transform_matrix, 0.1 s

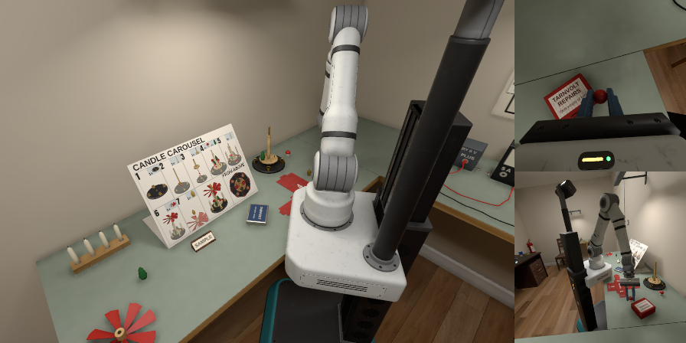R -21 -435 85, -40 -36 -84, -67 74 0, 24. Base. Camera 156 649 725, 15 -80 -58, -98 -18 -1
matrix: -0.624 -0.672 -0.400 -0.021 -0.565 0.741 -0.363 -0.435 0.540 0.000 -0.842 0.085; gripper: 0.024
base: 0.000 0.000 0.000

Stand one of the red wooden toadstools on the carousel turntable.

matrix: -0.515 -0.795 -0.320 0.048 -0.670 0.606 -0.428 -0.426 0.534 -0.006 -0.845 0.100; gripper: 0.000
